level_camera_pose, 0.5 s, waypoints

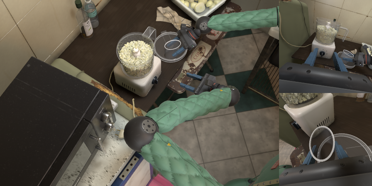R 100 1568 991, -76 57 -31, -38 0 93, 54. L 145 1405 725, -82 26 51, 53 0 85, 50. Camera 1632, -4 90 43, 100 5 0
R525892498424557469462500593054 L536851431418526551553500585050

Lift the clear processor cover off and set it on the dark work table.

R525892498424557469462500593044 L536851431418526552553500585050
